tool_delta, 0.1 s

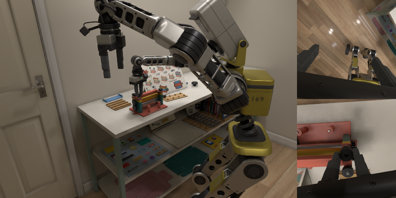R -82 477 1261, 0 100 1, -65 0 -76, 27. L -127 180 722, 0 100 0, 25 0 97, 110. Base. Camera 622, -2 38 93, 100 5 0

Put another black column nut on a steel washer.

R500500505500500500488 L500500500
